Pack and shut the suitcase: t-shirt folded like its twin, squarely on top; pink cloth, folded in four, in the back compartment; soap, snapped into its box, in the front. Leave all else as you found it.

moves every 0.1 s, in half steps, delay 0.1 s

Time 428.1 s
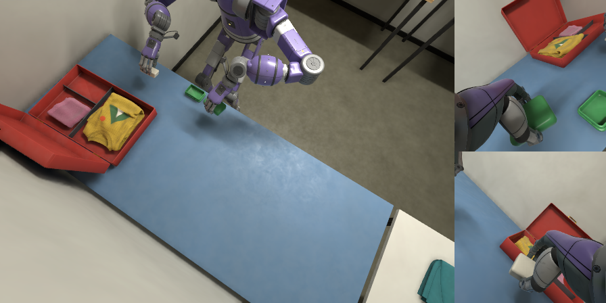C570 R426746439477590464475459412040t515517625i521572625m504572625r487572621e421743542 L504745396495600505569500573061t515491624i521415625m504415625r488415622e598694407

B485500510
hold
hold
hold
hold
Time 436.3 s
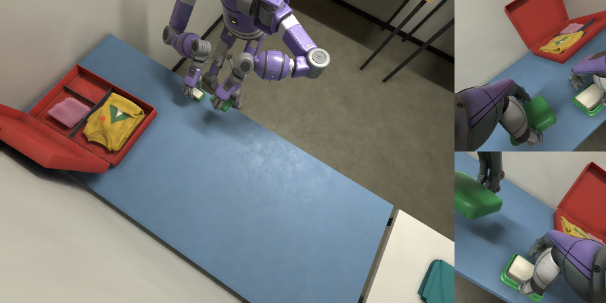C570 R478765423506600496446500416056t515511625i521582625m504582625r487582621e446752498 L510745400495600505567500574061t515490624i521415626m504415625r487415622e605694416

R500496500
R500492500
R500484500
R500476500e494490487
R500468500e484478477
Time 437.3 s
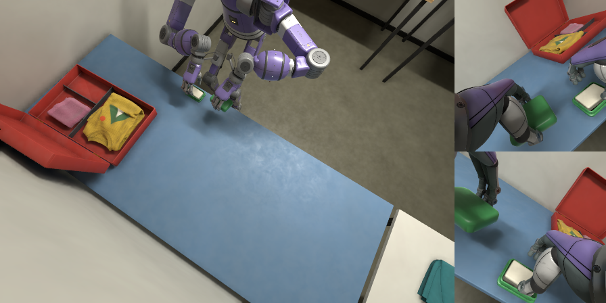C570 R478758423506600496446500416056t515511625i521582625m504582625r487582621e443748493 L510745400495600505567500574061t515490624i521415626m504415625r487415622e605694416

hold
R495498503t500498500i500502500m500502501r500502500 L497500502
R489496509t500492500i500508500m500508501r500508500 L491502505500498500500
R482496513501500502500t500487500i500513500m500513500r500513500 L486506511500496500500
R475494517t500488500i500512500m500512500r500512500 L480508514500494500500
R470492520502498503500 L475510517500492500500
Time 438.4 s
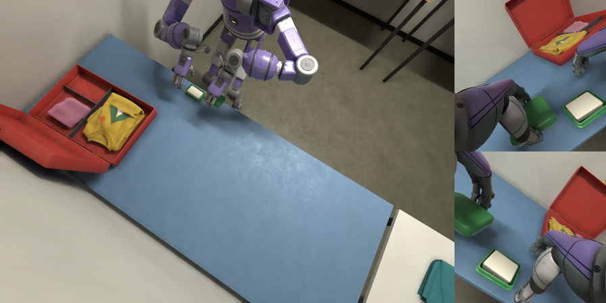C570 R466754431502600498446500416085t515497625i521596625m504597626r487597622e436747500 L500749407494600504560500580061t515490624i521415626m504415625r487415622e594698410

R457494529504500502500 L468512524500492500500
R455494527504500502500e467486534 L470514523500494500500t499482498i501510499r500502499e451508485
R451496527 L468514524500496500500
R448496529501500502500 L470512523
R445498533 L471512525500498500500
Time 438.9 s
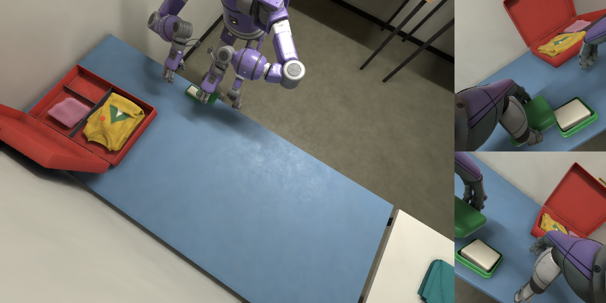C570 R454753439500600500447501415085t515497625i521596625m504597626r487597622e428744509 L492752413494600504555501583061t515491624i522415625m504415625r487415621e582701406

R442496535 L472512524
R442498532 L471512525
R446498530 L472512524
R451498527 L470514523500502500500
R458498523 L470516523
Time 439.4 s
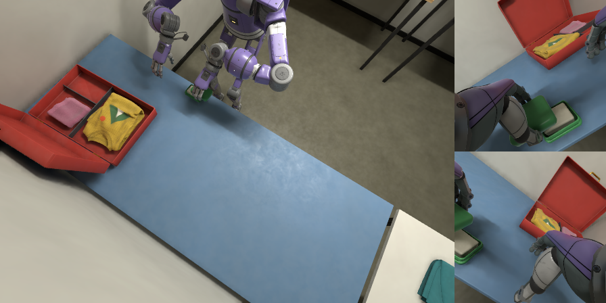C570 R440752447500600501447500415085t515497625i521596625m504597626r487597622e421741524 L485755419494600503555501584061t514491624i522415625m504415625r487415621e571705405

R473498517 L471516522500502500500t501481498e460508499
R483500510499500498500e488488523 L473518521
Re494490513 L475518517
L479520515
R500500500 L485516509
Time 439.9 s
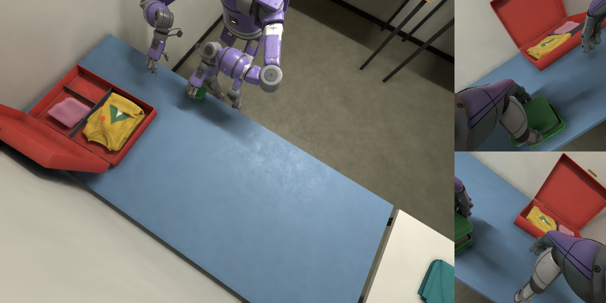C570 R434752450501600500447500415085t515497625i521596625m504597626r487597622e417737532 L478760424494600503556501583061t515491624i522415625m504415625r487415621e561708405

L490514506
hold
hold
L500500500
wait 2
L500504500t502481498i499509500
L500510500
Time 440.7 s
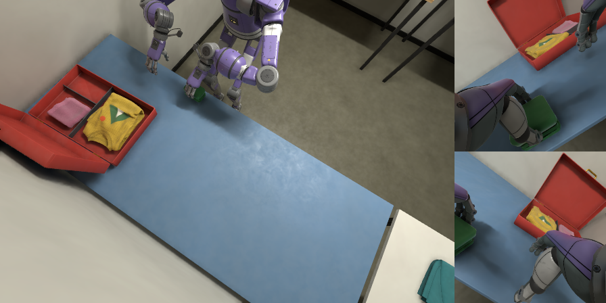C570 R434752450501600500447500415085t515497625i521596625m504597626r487597622e417737532 L476762425494600503556501583061t515491624i522415625m504415625r487415621e558710405

L500512500
L500512500
L500512500
L500512500
L500512500
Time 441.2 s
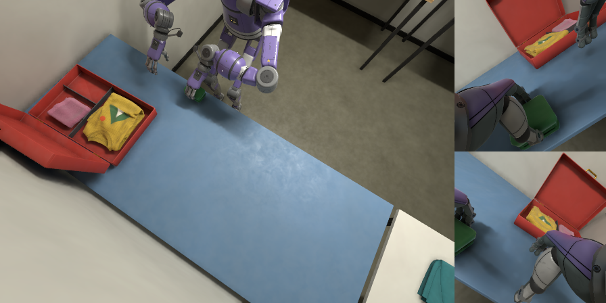C570 R434752450501600500447500415085t515497625i521596625m504597626r487597622e417737532 L476765425494600503556501583061t516490624i521415625m504415625r487415621e558712406

L500500500
hold
hold
hold
hold
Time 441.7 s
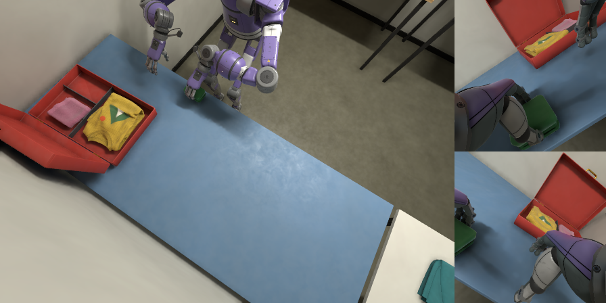C570 R434752450501600500447501415085t515497625i521596625m504597626r487597622e417737532 L476765425494600504556501583061t516490624i521415625m504415625r487415621e559712406

Lt499482498i500511500
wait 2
L503500501500502500500
hold
L503502501
L502504499
L502506499
L502510499
L502512499
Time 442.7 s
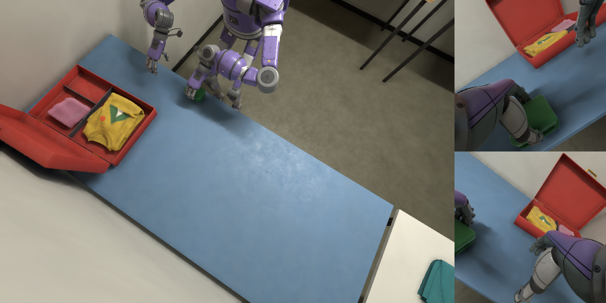C570 R434752450501600500447500415085t515497625i521596625m504597626r487597622e417737532 L476765425493600504557501582061t516490624i521415626m504415625r487415621e559712406

L500500500
hold
hold
hold
hold
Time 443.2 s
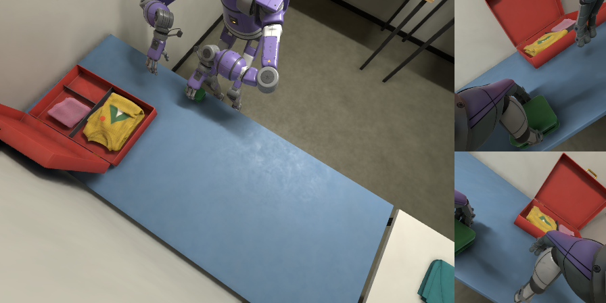C570 R434752450501600500447501415085t515497625i521596625m504597626r487597622e417737532 L476765425494600504557500582061t516490624i521415626m504415625r487415621e559712406

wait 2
L502504499t499475496i500514499m500508499r500504501
L502510499t500473496i500515499
L502514499
L500516500
L500516500499500498500
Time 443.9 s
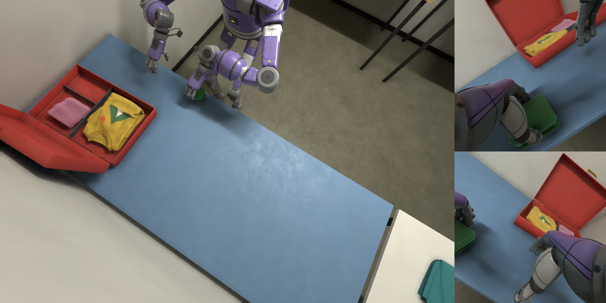C570 R434752450501600500447500415085t515497625i521596625m504597626r487597622e417737532 L476765425493600504557501582060t516490624i521415626m504415625r487415622e559712406

L502516499
L503516501
L503516501
L503516501
L500508500
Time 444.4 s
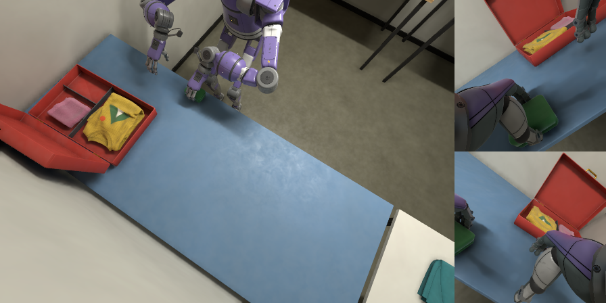C570 R434752450501600500447501415085t515497625i521596625m504597626r487597622e417737532 L476768425494600504557500582060t515490624i521415626m504415625r487415622e559713406

L500510500
L500514500
L500516500
L500516500
L500516500
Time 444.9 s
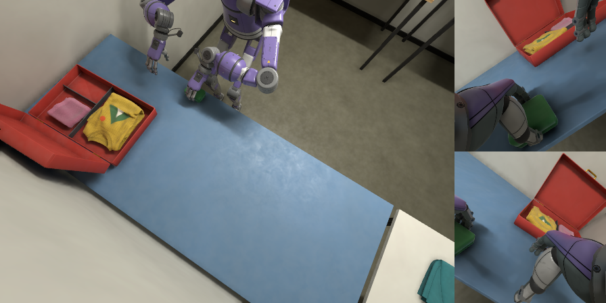C570 R434752450501600500447500415085t515497625i521596625m504597626r487597622e417737532 L476768425493600502557502582060t515490624i521415626m504415625r487416622e559714407

L502516499
L502518499
hold
Lt502472496
hold
L500518500
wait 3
L502518499
hold
hold
L500516500t501480498i499510499m500505500r500503500
L500514500t500494500i500503500m500502500r500501500
Lt500501500i500499500m500499500r500499500
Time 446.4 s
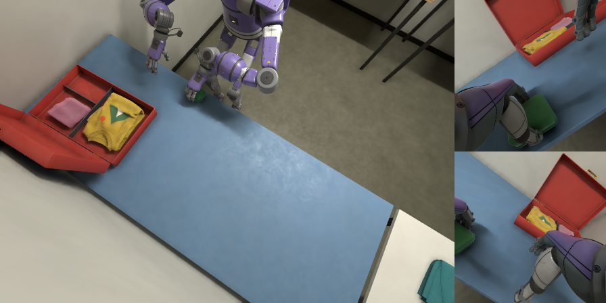C570 R434752450501600500447500415085t515497625i521596625m504597626r487597622e417737532 L476769425493600503557501582060t515490624i521415626m504415625r487416622e559715407

L502510499t500501500i500499500m500499500r500498500
Lt500502500i500498500m500498500r500498500
Lt500502500i500498500m500497500r500497500
L500498500t500507500i500494500m500494500r500494500
L500494500t500510500i500490500m500490500r500490500
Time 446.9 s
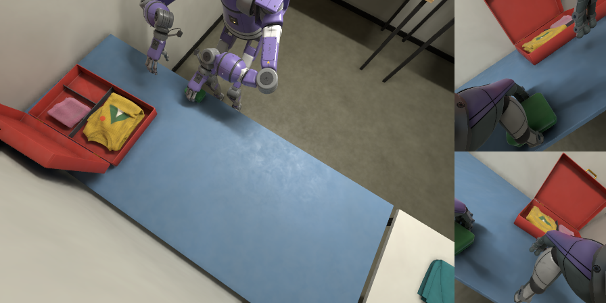C570 R434752450501600500447500415085t515497625i521596625m504597626r487597622e417737532 L476770425494600503557501582066t515493624i521413625m504413625r487413622e560715407

L500480500i500492500m500493500
L502468499t500504500i500496500
L510456494
R502500499 L523452488
R503500498 L535450481e539462491
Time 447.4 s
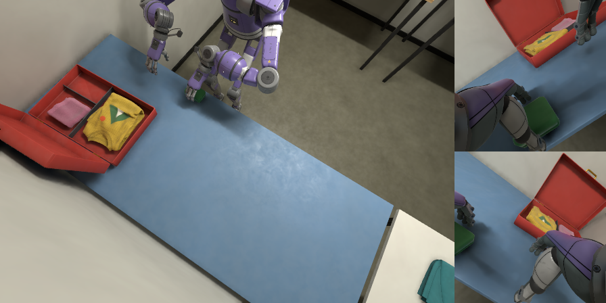C570 R434752450501600500447500415085t515497625i521596625m504597626r487597622e417737532 L477764425494600503557501582084t515503624i521403626m504404625r487404622e560713406

R505500497 L542454477
R509500495499500498500 L548460471
R514500492 L555468467501498497500
R522500487499500498500 L563474462500498496500
R529502482498500497500 L569476456497498495500
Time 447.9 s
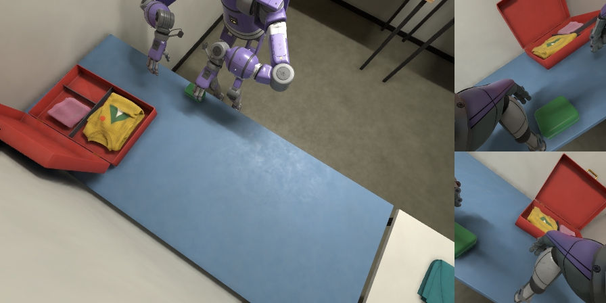C570 R436752449502600500447501415085t515497625i521596625m504597626r487597622e418738530 L488753418495600503556500583084t515503624i521403626m504404625r487403622e574704405

R538502477497500495500 L576480452497496495500e587466520
R543502474497502495500 L576482452499496494500
R548502471 L578482451499496494500
R550502470498500497500 L577486454499498494500
R551502469 L576488456498498497500
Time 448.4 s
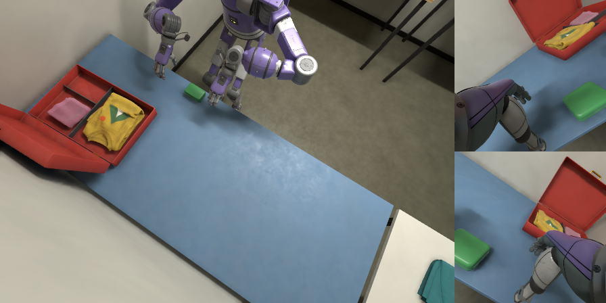C570 R446752443505600498446501416085t515497625i521596625m504597626r487597622e423742521 L507748407499600501554499584084t515503624i521403626m504404625r487403622e596697411

R551504469498500497500 L572488461499498498500
R555506467 L571490462499498498500
R557508466 L571490462
R560510464 L572492461
R560512464 L572492464
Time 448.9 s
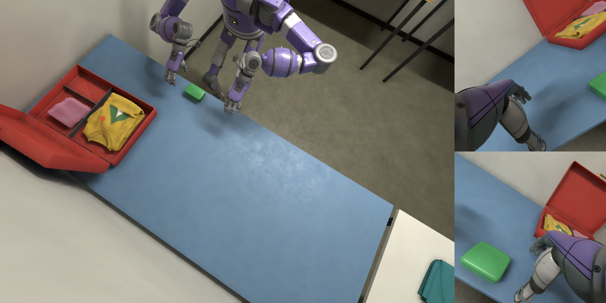C570 R460754435507600496446501416085t515497625i521596625m504597626r487597622e431746508 L526745396501600500553499585084t515503624i521403626m504404625r487403622e615693423

R560512464e537504452 L572492464
R557512466 L570494465
R547510469 L560496471
R540510474 L551498476501500502500
R529508482498500501500 L538498482
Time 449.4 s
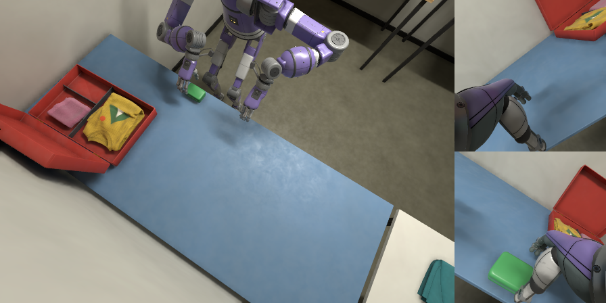C570 R474757426507600497446501416085t515497625i521596625m504597626r487597622e441748496 L544743387501600500553499585084t515503624i521403626m504404625r487403622e626689436

R519504489 L525500487
R509502495 L513500494
hold
L500500500
hold
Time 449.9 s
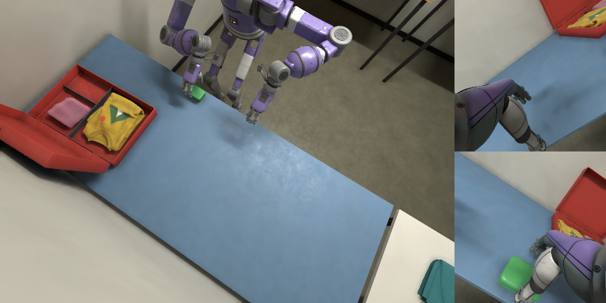C570 R478758423506600496446500416085t515497625i521596625m504597626r487597622e444748493 L550743385500600501553499585084t515503624i521403626m504404625r487403622e629688441

R500502500
R500512500
R500526500
R501534502
R501538502503500501500
R500536500
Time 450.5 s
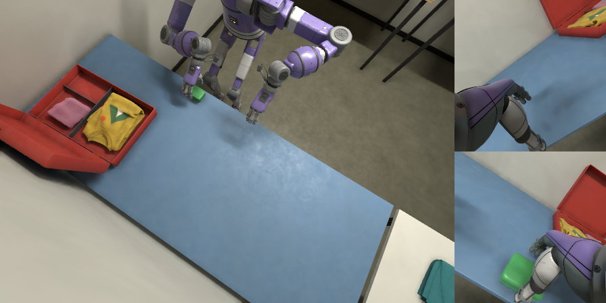C570 R479762423506600496446500416085t515497625i521596625m504597626r487597622e444750496 L550743384500600501553499585084t515503624i521403626m504404625r487403622e629688441

R500532500
R501518502
hold
R500500500
hold
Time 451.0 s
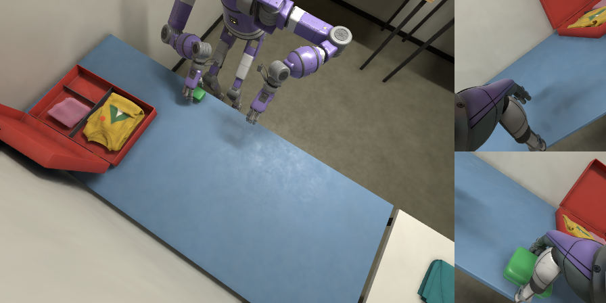C570 R479768423506600497446501416085t515497625i521596625m504597626r487597622e444751498 L550743384500600501553499585084t515503624i521403626m504404625r487403622e629688440

Rt500502500i500497500m500498500r500497500
Rt500508500i500492500m500492500r500492500
Rt500511500i500488500m500489500r500488500
Rt499511500i500488500m500489500r500488500
Rt499510500i500495500m500494500r500495500
Rt500498500i500501500m500495500
Rt500503500i500498500m500499500
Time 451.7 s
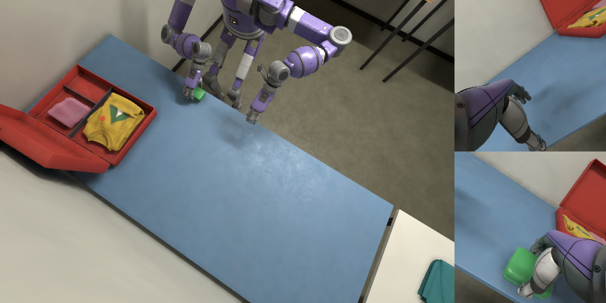C570 R479768423506600497446501416064t515506625i521585625m504584626r487585622e444751498 L550743384500600501553499585084t515503624i521403626m504404625r487403622e629688440

Rt501511500i500493500m501497499r501498500
Rt501521498i499489499m501496498r501497500
Rt501521498i499489499m500495499
Rt501521498i499488499m500493499r500497500
Rt500520498i500487499
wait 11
R500498500
hold
hold
hold
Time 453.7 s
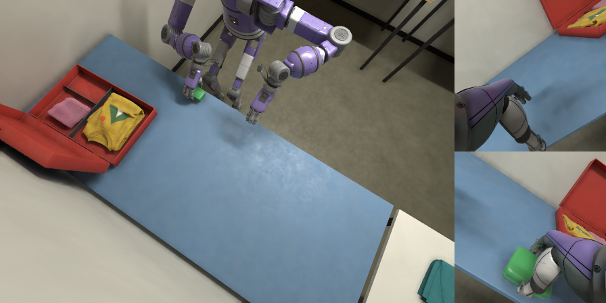C570 R479768423506600497446501416060t516508625i521584625m504584625r488584622e444751498 L550743384500600501553499585084t515503624i521403626m504404625r487403622e629688440

R500494500e493494497
R500488500
R500482500
R500480500
R500480500
R500484500t499520498
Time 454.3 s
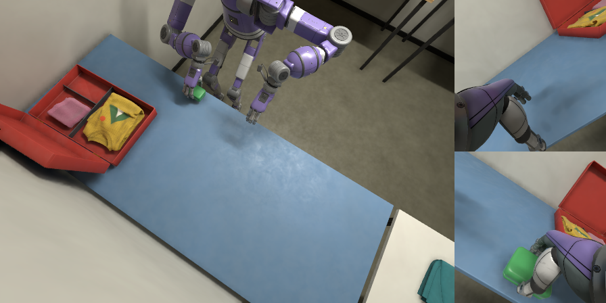C570 R479765423506600497446501416060t516508625i521584625m504584625r488584622e444750497 L550743384500600501553499585084t515503624i521403626m504404625r487403622e629688440

R500490500
hold
hold
hold
R493488500
R485474502
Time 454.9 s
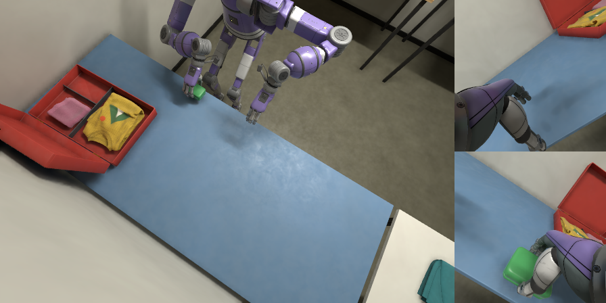C570 R479763423506600497446501416060t515508625i521584625m504584625r487584622e444750496 L550743384500600501553499585084t515503624i521403626m504404625r487403622e629688440

R471458506500502500500
R461450509500504500500
R452450510500506500500
R449454512500506500500
R445462514500508500500e462478507
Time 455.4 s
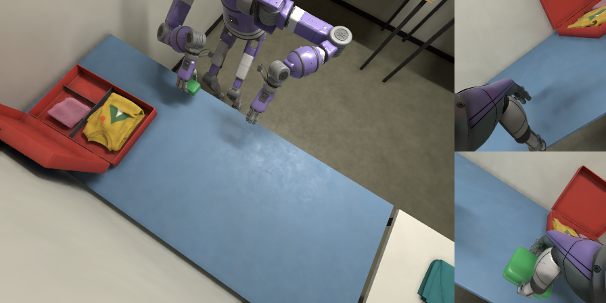C570 R471753425506600497444501417060t515508625i521584625m504584625r488584622e440746494 L550743384500600501553499585084t515503624i521403626m504404625r487403622e629688440

R441464515500510500500e448466510
R436468518500512500500e442460516
R437472519500512500500e444460524
R434476521501512502500e440458532
R434480521501512502500e438452537
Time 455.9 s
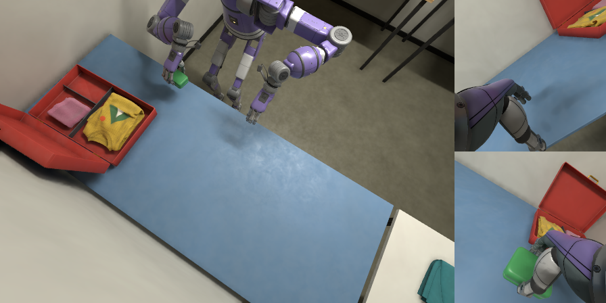C570 R456745429506600496437501422060t515508625i521584625m504584625r487584622e428738498 L550743384500600501553499585084t515503624i521403626m504404625r487403622e629688441

R441488519500510500500e447456539
R459494513500506500500e461464533
R479498508e478478518
R492498502500502500500
hold
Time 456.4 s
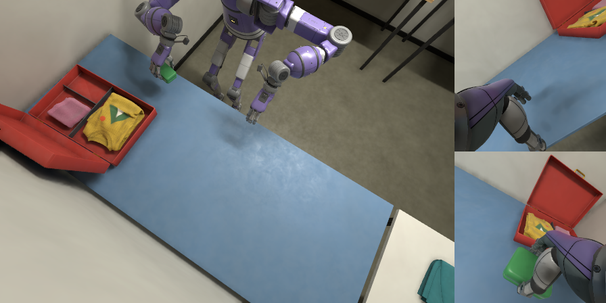C570 R443742433505600496432500427060t515508625i521584625m504584625r487584622e416729506 L550743384500600501553499585084t515503624i521403626m504404625r487403622e629688441

hold
hold
B501500500
B502501500
B504502500
B505502501
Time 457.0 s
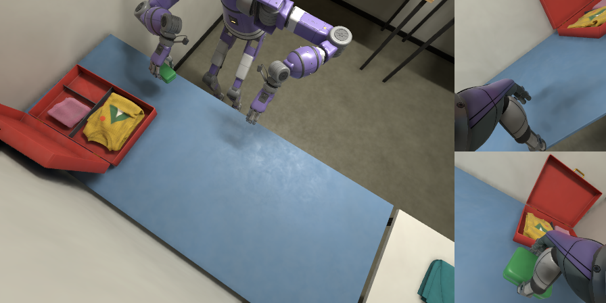C570 R443742433505600495431500427060t515508625i521584625m504584625r487584622e416729506 L549743384500600501553499585084t515503624i521403626m504404625r487403622e629688440

B507502501
B508503501
B509504501
B509504501
B510504501
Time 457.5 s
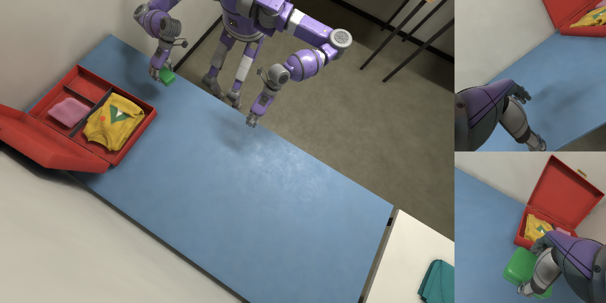C570 R443742428505600496432500427060t515508625i521584625m504584625r487584622e416729502 L549743380500600501553499585084t515503624i521403626m504404625r487403622e628688437

B510504501
B510504501
B510503501
B509503501
B508503501
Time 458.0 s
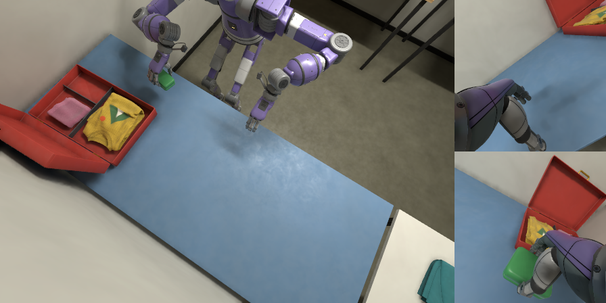C570 R442742423505600496432500427060t515508625i521584625m504584625r487584622e415729496 L549743375500600501552499585084t515503624i521403626m504404625r487403622e628688432

B507503501
B506502501
hold
B502501500
R501498502
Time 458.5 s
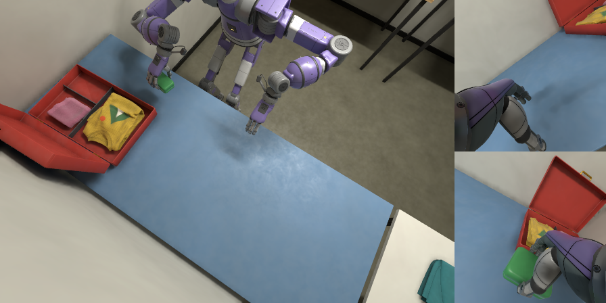C570 R442742419505600496432501427060t515508625i521584625m504584625r487584622e414729492 L549743371500600501552499585084t515503624i521403626m504404625r487403622e627688429

B501501500
B502501501
B504501501
B506502501
B507503501
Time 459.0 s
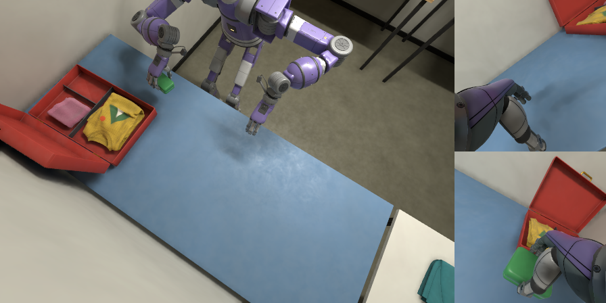C570 R442742418505600496432500427060t515508625i521584625m504584625r487584622e414729491 L549743371500600501552499585084t515503624i521403626m504404625r487403622e627688428

Rt501521498i500488499m500494500 B508503501
B509503501
B510503501
B510504501
B510504501
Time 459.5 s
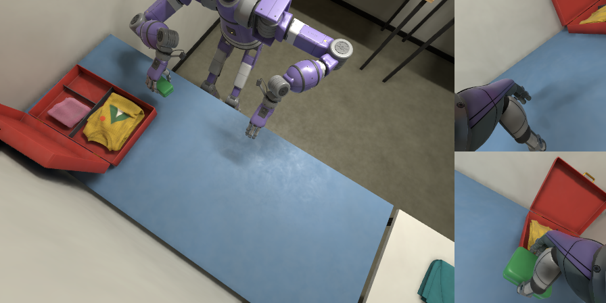C570 R441742413505600496432500426060t516508625i521584625m504584626r488584622e413729486 L548743366500600501552499586084t515503624i521403626m504404625r487403622e627688424

B510504501
B510504501
B509504501
B508503501
B507503501
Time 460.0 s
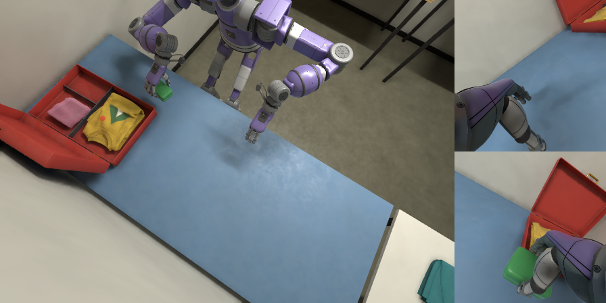C570 R441742407505600496433500426060t516508625i521584625m504584626r488584622e413729480 L548743360500600501551499586084t515503624i521403626m504404625r487403622e626688419

B506502501
B505502501
hold
hold
B501500500
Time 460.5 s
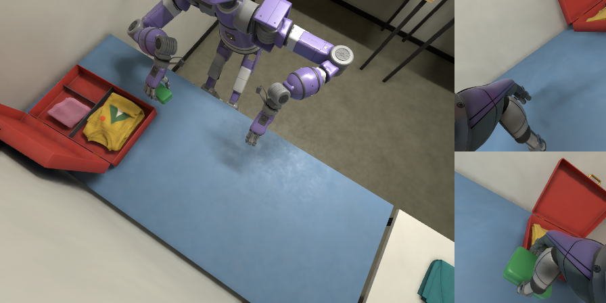C570 R441742404505600496433501426060t516508625i521584625m504584626r488584622e412729477 L548743358500600501551499586084t515503624i521403626m504404625r487403622e626688416

B502501500
B504501500
B505502500
B506502501
B507503501
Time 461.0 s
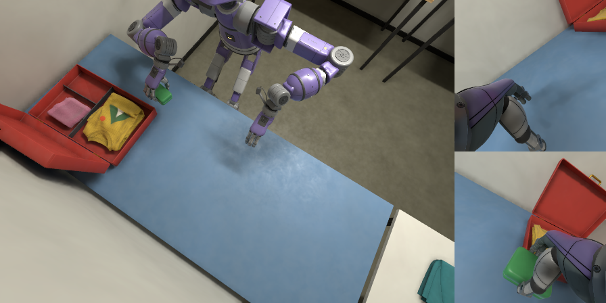C570 R440742403505600496433500426060t516508625i521584625m504584626r488584622e412729476 L548743356500600501551499586084t515503624i521403626m504404625r487403622e626688414

B509503501
B510504501
B510504501
B510504501
B510504501
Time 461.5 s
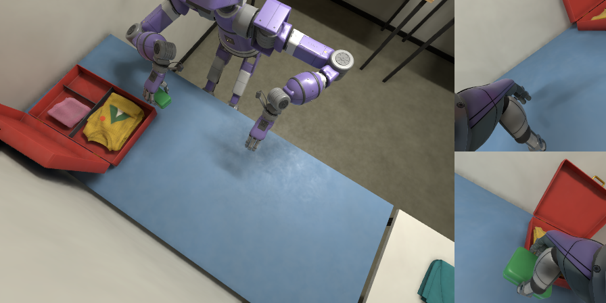C570 R440742398505600496433500426060t516508625i521584625m504584626r488584622e411729470 L548743352500600501551499586084t515503624i521403626m504404625r487403622e625688410

B510504502
B509504501
B509503501
B508503501
B506502501
